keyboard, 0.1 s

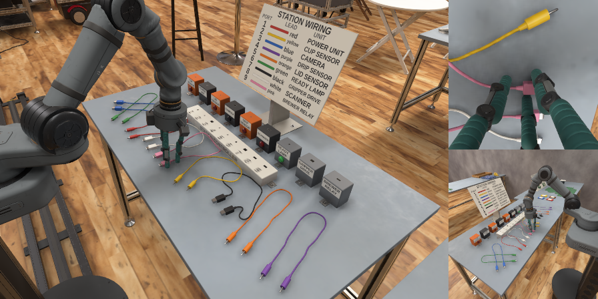R -178 676 800, -10 99 -7, -21 -9 -97, 34. Base. Camera 694, 0 62 78, 100 0 0

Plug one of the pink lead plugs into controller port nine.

> x34
